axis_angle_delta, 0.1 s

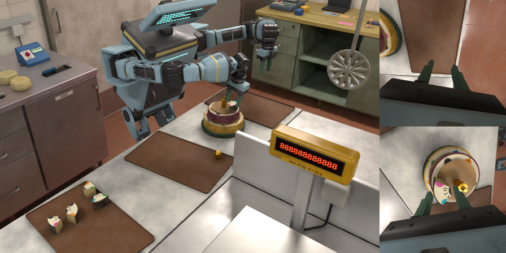R 480 75 161, -16 -2 -99, -98 -10 16, 50. L 425 384 212, 0 0 -100, 1 100 0, 44. Base. Camera 1477 -1093 1003, -63 56 -54, 67 74 -1

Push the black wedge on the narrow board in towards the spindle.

right position: -0.2 0.0 0.5; rotation: -0.10 0.99 0.00 8.0
left position: 0.0 0.0 0.0
base: 0.0 0.0 0.0
